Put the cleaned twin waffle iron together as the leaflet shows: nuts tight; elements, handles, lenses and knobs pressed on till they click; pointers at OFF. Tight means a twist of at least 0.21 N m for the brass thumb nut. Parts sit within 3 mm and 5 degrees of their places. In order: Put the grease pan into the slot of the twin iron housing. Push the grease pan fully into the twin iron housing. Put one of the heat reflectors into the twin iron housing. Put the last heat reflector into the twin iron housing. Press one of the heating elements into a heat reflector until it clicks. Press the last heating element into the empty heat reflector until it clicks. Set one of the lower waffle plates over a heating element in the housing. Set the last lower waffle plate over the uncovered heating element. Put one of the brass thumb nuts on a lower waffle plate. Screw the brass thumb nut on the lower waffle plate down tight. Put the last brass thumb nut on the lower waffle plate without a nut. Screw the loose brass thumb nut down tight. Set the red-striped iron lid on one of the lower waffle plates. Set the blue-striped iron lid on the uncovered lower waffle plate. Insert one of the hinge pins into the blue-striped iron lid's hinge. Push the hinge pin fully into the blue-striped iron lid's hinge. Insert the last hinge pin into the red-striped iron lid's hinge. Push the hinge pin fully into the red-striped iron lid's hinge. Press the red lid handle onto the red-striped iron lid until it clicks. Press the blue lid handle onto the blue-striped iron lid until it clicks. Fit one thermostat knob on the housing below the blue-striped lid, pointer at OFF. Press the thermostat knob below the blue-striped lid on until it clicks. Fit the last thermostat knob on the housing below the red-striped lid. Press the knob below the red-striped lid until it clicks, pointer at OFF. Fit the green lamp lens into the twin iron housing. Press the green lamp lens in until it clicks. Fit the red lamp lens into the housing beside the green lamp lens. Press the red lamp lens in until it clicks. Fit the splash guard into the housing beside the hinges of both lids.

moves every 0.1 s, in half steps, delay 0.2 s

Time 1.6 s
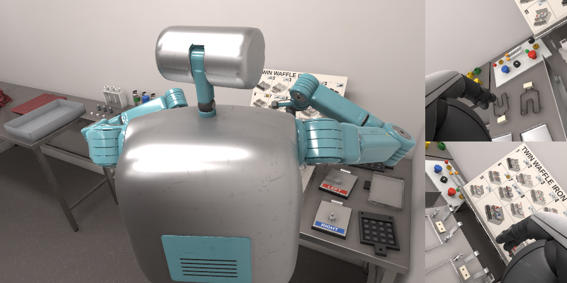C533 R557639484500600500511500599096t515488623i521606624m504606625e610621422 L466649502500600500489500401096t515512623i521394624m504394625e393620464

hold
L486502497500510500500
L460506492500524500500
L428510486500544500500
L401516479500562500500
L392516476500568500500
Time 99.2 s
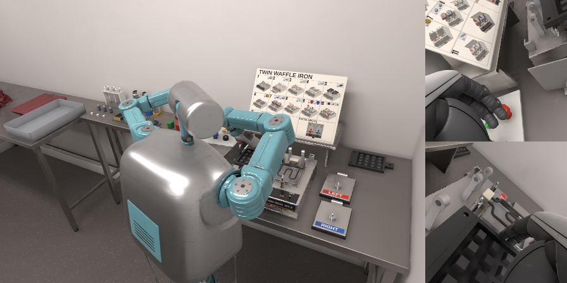C533 R526692516504600505586499450096t516480619i521613620m504613623e544633470 L483683581500600500400500493028t515475625i524432625m507431625e392646560

R499464498t500494497i500508495m500509494e496468495
R500470500t500493496i500507496m500508494e496474495
R500484500t498495497e499486496
hold
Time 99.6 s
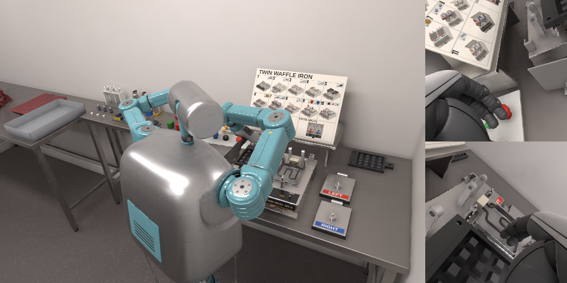C533 R526685516504600505586499450096t516475617i521618617m504619618e543628469 L483683581500600500400500493028t515475625i524432625m507431625e392646560

Rt500500499
hold
Rt501500500
B500498506
B500495517
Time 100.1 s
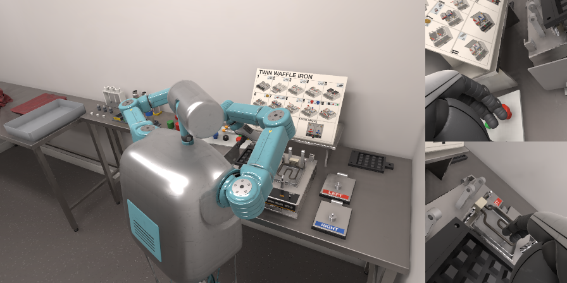C533 R526685516503600505586499450096t515474615i521619616m504621616e543627469 L483683581500600500400500493028t515475625i524432625m507431625e392646560

B500492530
B500489541
B500486550
B500484559
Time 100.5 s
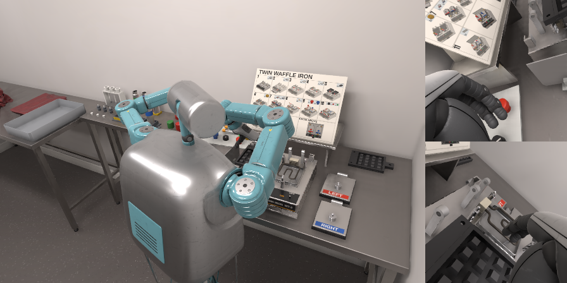C533 R523685519503600505590499456096t515474615i521619616m504621616e542627474 L475683581500600500401500487028t515475625i524432625m507431625e384646552

B500483566
B500481570
B500480573
B500480575
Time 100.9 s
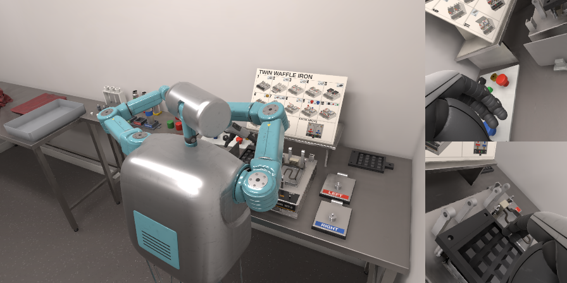C533 R511685525502600505596499473096t515474615i521619616m504621616e538627486 L453683578500600500405500468028t515475625i524432625m507431625e368646531

B500480574
B500481570
B500482565
B500484559
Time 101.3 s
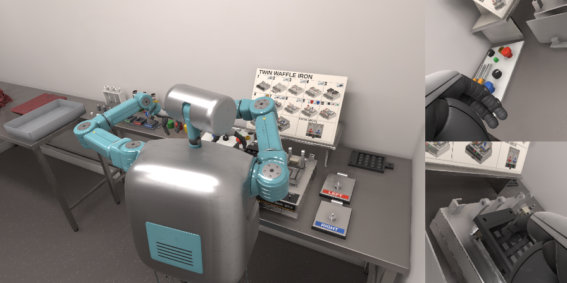C533 R495685530501600506600499496096t515474615i521619616m504621616e531627498 L427683568500600500415500447028t515475625i524432625m507431625e355646503

B500487551
B500489540
B500492529
B500495518
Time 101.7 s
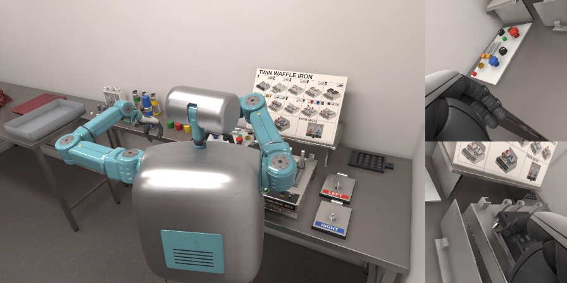C533 R483685531500600506599499514096t515474615i521619616m504621616e525627505 L409683556500600500426500433028t515475625i524432625m507431625e350646481

hold
hold
R504498500 B500500500
R524488495500496500500
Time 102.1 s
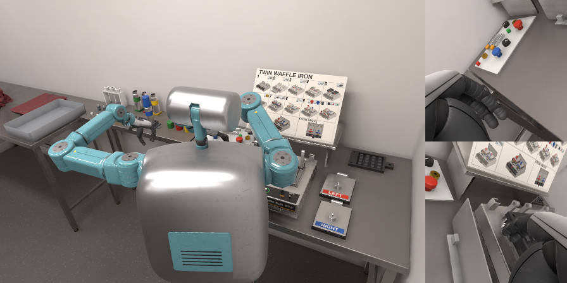C533 R480685531500600506598499518096t515474615i521619616m504621616e523627506 L405683553500600500429500430028t515475625i524432625m507431625e349646477

R550478491500492500500
R584468488500490500500e587456496
R611460486498486501500e607422477
R624458483497484499500e614400452
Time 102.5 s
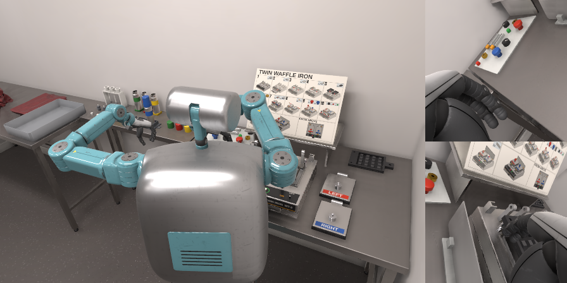C533 R487682530499600506597499522096t515474615i521619616m504621616e535622507 L405683553500600500429500430028t515475625i524432625m507431625e349646477

R629460483497482499500e609394429
R630462485497482499500e609414418
R630462487497484499500e619452420
R631464489497484499500e627490424
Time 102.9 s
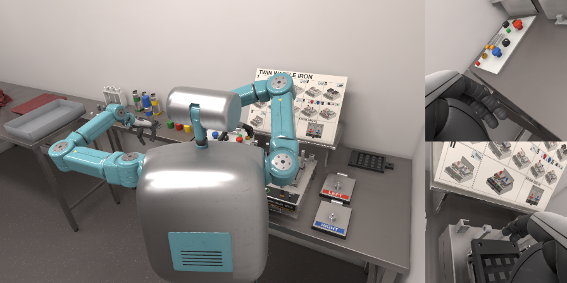C533 R514673526498600505594500534096t515474615i521619616m504621616e560601493 L405683553500600500429500430028t515475625i524432625m507431625e349646477

R634468492499482498500e628512417
R633470494499482498500
R633472494497484499500
R634474496497484497500
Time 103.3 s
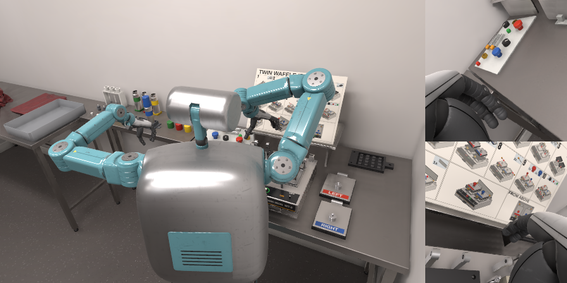C533 R543666524498600504588500547096t515474615i521619616m504621616e587603474 L405683553500600500429500430028t515475625i524432625m507431625e349646477

R636476500499482496500
R634480503499482498500
R634484503499482498500
R635488504499482498500
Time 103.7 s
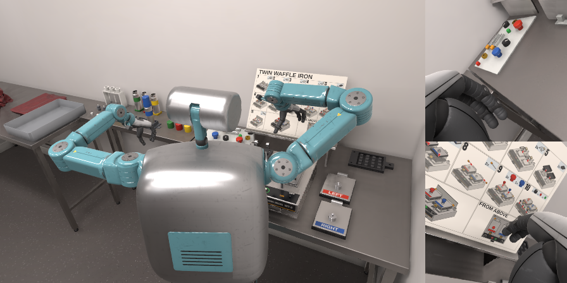C533 R572660523498600502582500558096t515474615i521619616m504621616e606618454 L405683553500600500429500430028t515475625i524432625m507431625e349646477

R636488506499482498500
R636494511499482496500
R634500513499482496500
R635506515499480498500
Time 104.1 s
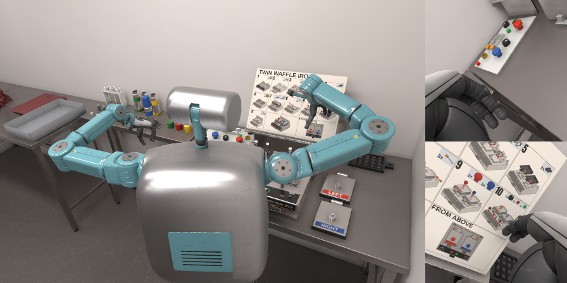C533 R601657524498600501573501568096t515474615i521619616m504621616e613632441 L405683553500600500429500430028t515475625i524432625m507431625e349646477

R633512516501480497500
R632524518501482497500
R628536520499482498500
R620552521499484498500
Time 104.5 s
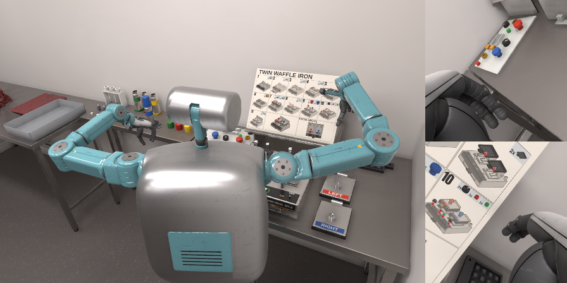C533 R630659527498600500563501578096t515474615i521619616m504621616e613636439 L405683553500600500429500430028t515475625i524432625m507431625e349646477

R608568524501486497500
R590586520501488497500
R568602518501490497500
R540618514501494497500
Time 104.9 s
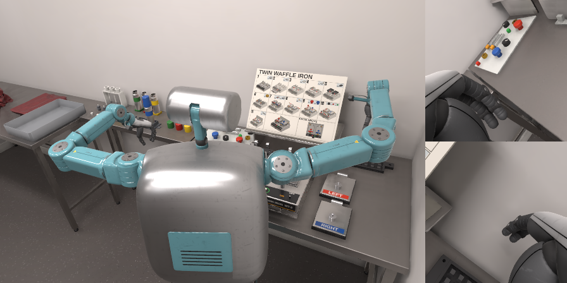C533 R656672530498600499554501584096t515474615i521619616m504621616e612636447 L405683553500600500429500430028t515475625i524432625m507431625e349646477

R519626510501496497500
R505622507
R500606504e495524519
R497574503e495516515
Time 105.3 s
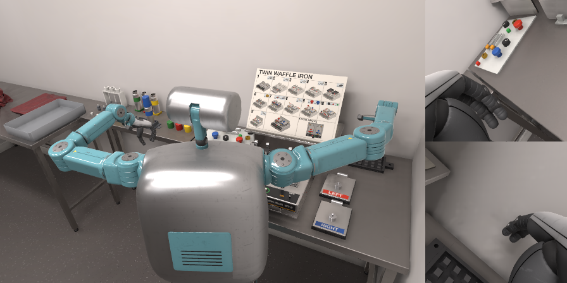C533 R664697532500600499550501587096t515474615i521619616m504621616e612643453 L405683553500600500429500430028t515475625i524432625m507431625e349646477

R499540503
R498518501
hold
hold
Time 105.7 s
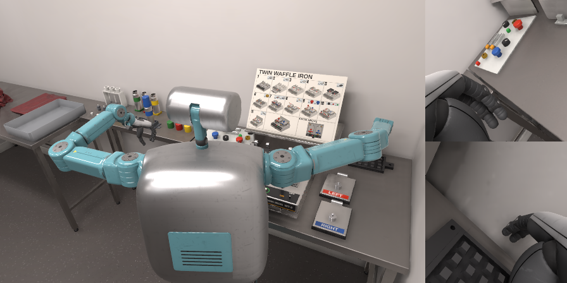C533 R664711533500600499550500587096t515474615i521619616m504621616e611645456 L405683553500600500429500430028t515475625i524432625m507431625e349646477

R500518500
R500534500
R500540500
R498536501
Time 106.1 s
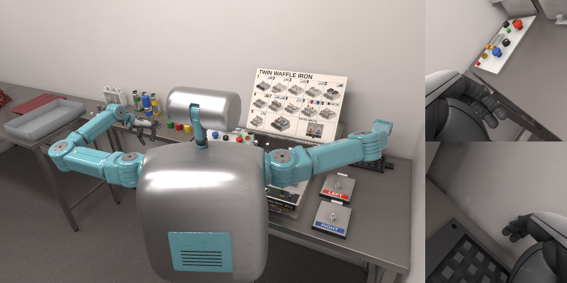C533 R664714532500600500550500587096t515474615i521619616m504621616e611647457 L405683553500600500429500430028t515475625i524432625m507431625e349646477

R500532500
R500528500
R500518500
hold
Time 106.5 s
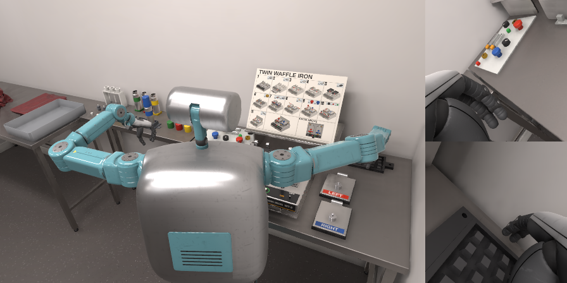C533 R664721532500600499550500587096t515474615i521619616m504621616e610650459 L405683553500600500429500430028t515475625i524432625m507431625e349646477

hold
Rt500503501i500496502m500497502
Rt500509505i500494504m500491506
Rt500511506m500489507
Ri500496503m500495503
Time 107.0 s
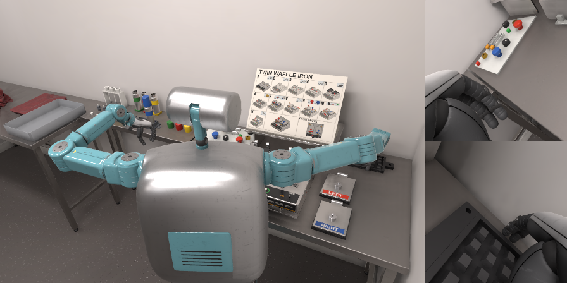C533 R664723532500600500550500587096t515475615i521618617m504619617e610651459 L405683553500600500429500430028t515475625i524432625m507431625e349646477

Rt500503502i500499501
Rt500503500i500493502m500497500
Rt500512503i500487504m500492501
Rt501519505i500482505m500490502
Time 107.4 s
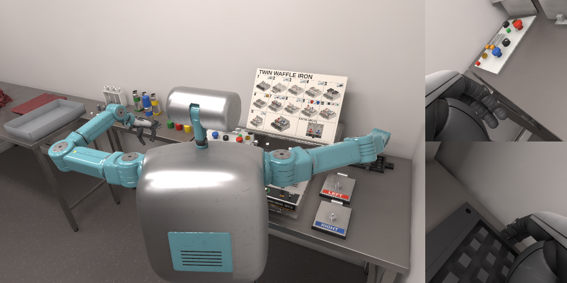C533 R664723532500600500550500587096t515481620i521615619m504614621e610651459 L405683553500600500429500430028t515475625i524432625m507431625e349646477

Rt501520505i500485504
Rt500523506i500483506m500490503
hold
Ri499484505
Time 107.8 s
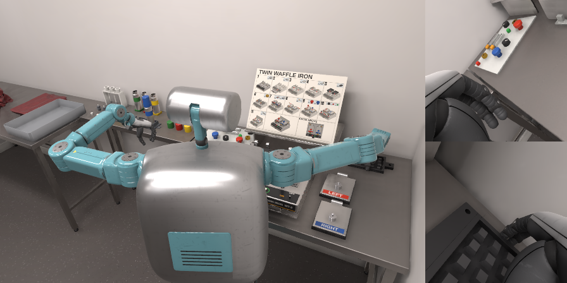C533 R664723532500600500550500587096t516481619i521611620m504611622e610651459 L405683553500600500429500430028t515475625i524432625m507431625e349646477

R500502500500500500500
hold
hold
R500484500
R500462500
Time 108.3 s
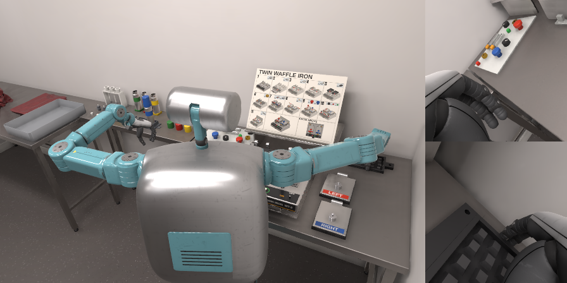C533 R664723532500600500550500587096t515481619i521611621m504611623e610651459 L405683553500600500429500430028t515475625i524432625m507431625e349646477

R501434502
R500412500
R498396501
R500388500t501524505e506464483
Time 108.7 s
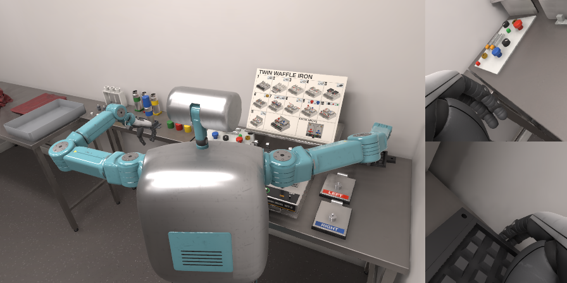C533 R664711532500600500550500587096t515481620i521611621m504611623e611646455 L405683553500600500429500430028t515475625i524432625m507431625e349646477

R500384500e501464491
R498384501e500466496
R490388497e496466495
R482396492500502500500e499468487
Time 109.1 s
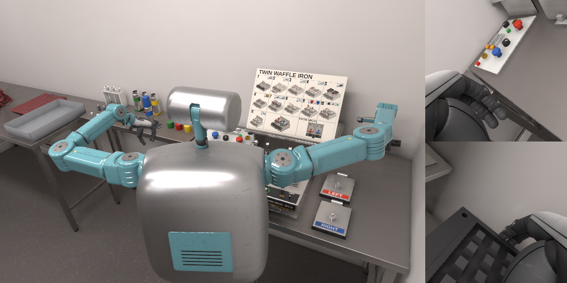C533 R664687532500600500550500587096t516482620i521612621m504612623e612638452 L405683553500600500429500430028t515475625i524432625m507431625e349645477

R469402487501504502500t499523505
R457406478501506502500
R441412470500506500500
R427420467500508500500
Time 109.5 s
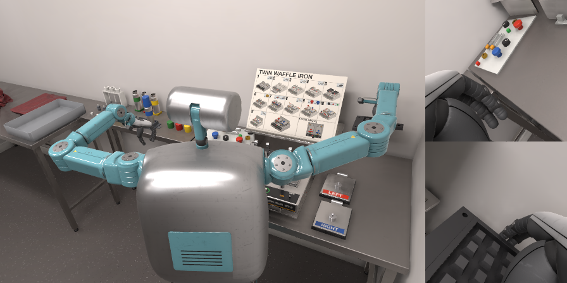C533 R658666529500600500552500585096t516482620i521612621m504612623e612633447 L405683553500600500429500430028t515475625i524432625m507431625e349646477

R415430465500508500500
R407440466500508500500
R403450467498510501500
R399456469499510503500t498523505
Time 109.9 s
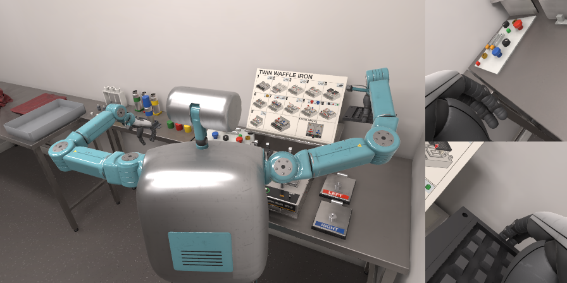C533 R640651522501600501558499582096t516482620i521612621m504612623e613636438 L405683553500600500429500430028t515475625i524432625m507431625e349646477

R394462471499510503500
R389468475498512501500
R387476480498512501500
R385482487499512503500
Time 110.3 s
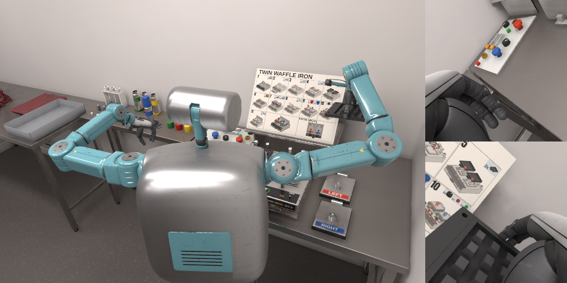C533 R618643516501600501565499576096t515482620i521612621m504612623e613635437 L405683553500600500429500430028t515475625i524432625m507431625e349646477

R385486492499512503500
R385490496499512503500e485448534
R383496503499512503500e478438543
R383498510498512501500e471432552
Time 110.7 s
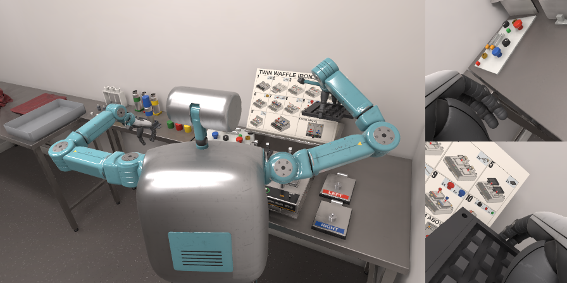C533 R594640514501600501572499570096t515482620i521612621m504612623e611627443 L405683553500600500429500430028t515475625i524432625m507431625e349646477

R384504518498512501500e462428560
R386506522499512503500e450428565
R388510527499512503500e442434570
R393512534501514502500e431442577
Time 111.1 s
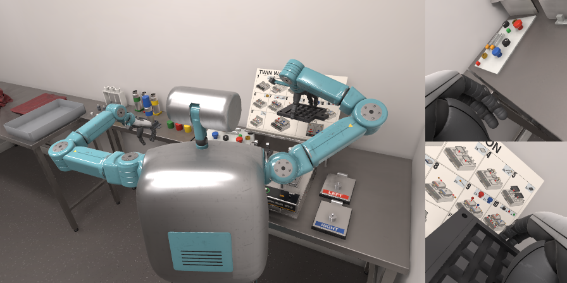C533 R570641517501600500578499563096t515482620i521612621m504612623e603612455 L405683553500600500429500430028t515475625i524432625m507431625e349646477

R396516541501514502500e420444575
R397518545501512502500t501524505m501490502e412450571
R401520548500512500500e402450563
R405524553500512500500e400464561
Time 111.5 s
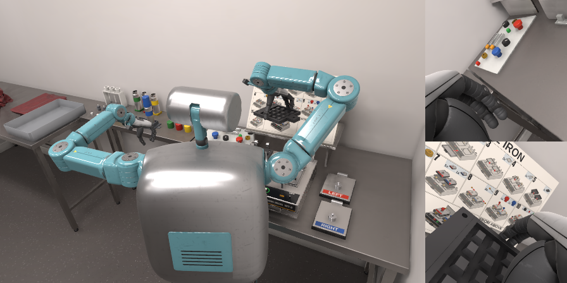C533 R547644526500600500584500554096t515482620i521612621m504612623e587600471 L405683553500600500429500430028t515475625i524432625m507431625e349646477

R409528558501512502500e401486565
R412532561501510502500e404506566
R416534564503510501500e404516562
R419538567502510499500
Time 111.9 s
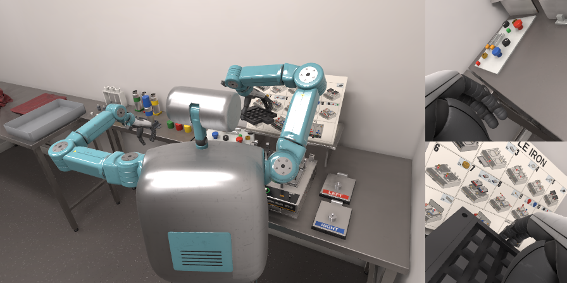C533 R527651538500600499589500546096t515482620i521612621m504612623e565596486 L405683553500600500429500430028t515475625i524432625m507431625e349646477

R423544567502510499500
R428550567503510501500
R435558564503508501500
R445564556502506499500e431578543
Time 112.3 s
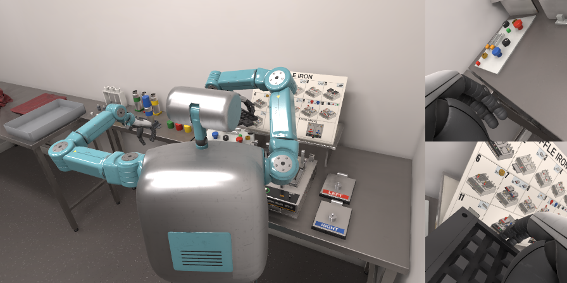C533 R510661553500600500592500539096t515482620i521612621m504612623e544604498 L405683553500600500429500430028t515475625i524432625m507431625e349646477

R464564540500504500500e458586540
R482560524501504502500e485572527
R494542511e498548516 Le500500500
R499524503e506528509
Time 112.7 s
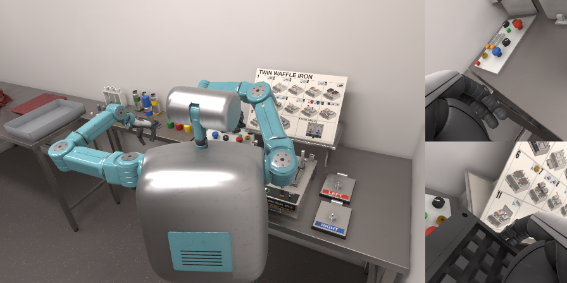C533 R501675562500600500594500535096t515482620i521612621m504612623e533621506 L405683553500600500429500430028t515475625i524432625m507431625e349646477

R502510499e506510504
hold
hold
hold
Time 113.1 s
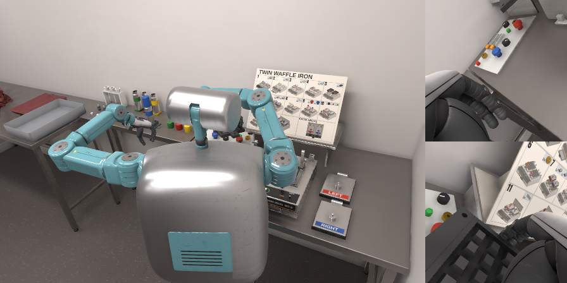C533 R501679562500600500594500535096t515482620i521612621m504612623e534625507 L405683553500600500429500430028t515475625i524432625m507431625e349646477

hold
B499502495
B498504485
B497507475
B496510465
